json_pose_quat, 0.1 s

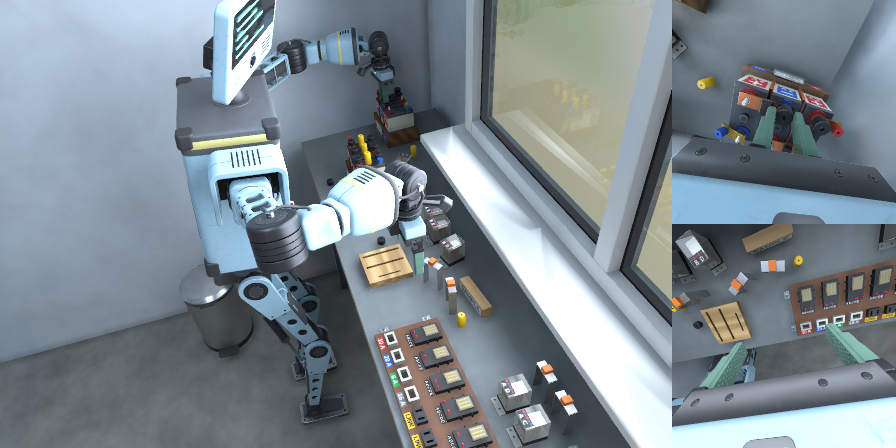R 332 -436 250, 0 1 -100, 0 -100 -1, 110. L 536 458 166, 0 -1 -100, -9 100 -1, 24. Base. Camera 96 -1275 1113, 7 76 -65, 96 -22 -15
{"right": {"position": [0.332, -0.436, 0.250], "rotation": [0.005, -1.000, 0.000, -0.001], "gripper": 0.110}, "left": {"position": [0.536, 0.458, 0.166], "rotation": [0.001, 0.044, -0.999, 0.003], "gripper": 0.024}, "base": [0.000, 0.000, 0.000]}

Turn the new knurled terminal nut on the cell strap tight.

{"right": {"position": [0.333, -0.436, 0.250]}, "left": {"position": [0.536, 0.458, 0.167], "rotation": [-0.003, -0.203, -0.979, 0.001], "gripper": 0.000}}
